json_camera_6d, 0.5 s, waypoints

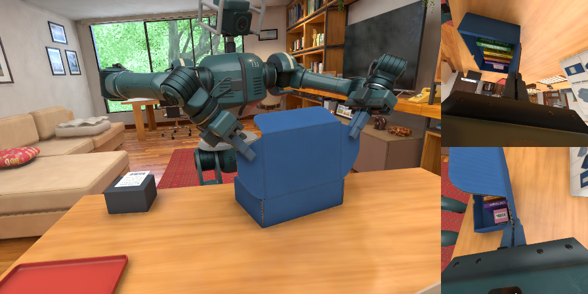R 63 16 561, 68 64 37, 34 17 -92, 2. L 346 -35 657, -52 85 -5, 36 16 -92, 2. Base. Camera 377, -7 -96 -29
{"right": {"position": [0.063, 0.016, 0.561], "rotation": [0.652, -0.751, 0.106, 0.343, 0.167, -0.924], "gripper": 0.002}, "left": {"position": [0.346, -0.035, 0.657], "rotation": [0.775, 0.492, 0.397, 0.365, 0.164, -0.916], "gripper": 0.002}, "base": [0.000, 0.000, 0.000]}

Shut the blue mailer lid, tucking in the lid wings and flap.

{"right": {"position": [0.063, 0.010, 0.582], "rotation": [0.687, -0.660, -0.306, -0.210, 0.223, -0.952], "gripper": 0.000}, "left": {"position": [0.331, -0.039, 0.675], "rotation": [0.510, 0.453, 0.731, 0.804, 0.049, -0.592], "gripper": 0.000}, "base": [0.000, 0.000, 0.000]}
